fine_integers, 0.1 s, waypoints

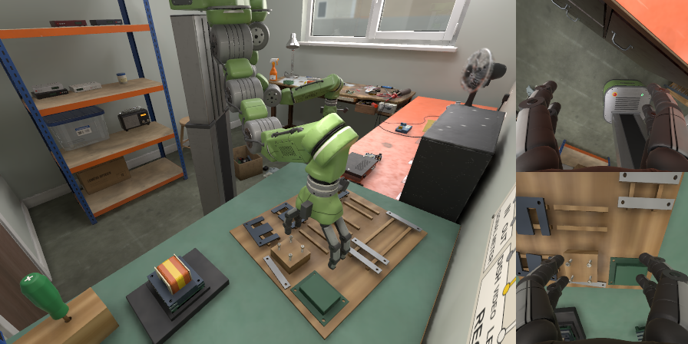R 383 -640 945, -1 -1 -100, 79 -61 -1, 110, tips 18 -63 147, 18 62 147, -18 63 147, -18 -63 147. L 450 251 846, 0 0 -100, 0 -100 0, 126, tips 18 74 147, 18 -74 147, -18 -74 147, -18 74 147. Base. Camera 349 -1036 1378, -19 82 -54, 98 21 -3
38275,-63981,94534,28182,13882,-180,10957,1840,-6326,14718,1842,6231,14684,-1842,6263,14705,-1842,-6257,14653,44973,25073,84576,-31386,16,11,12610,1842,7401,14657,1842,-7408,14653,-1842,-7408,14653,-1842,7409,14653,0,0,0

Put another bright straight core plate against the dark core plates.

41493,-62533,94092,27959,14217,-71,10958,1840,-6245,14721,1842,6185,14676,-1842,6295,14698,-1842,-6274,14641,44916,25067,84608,-31402,15,-7,12610,1842,7401,14657,1842,-7410,14652,-1842,-7410,14652,-1842,7409,14653,10,22,5
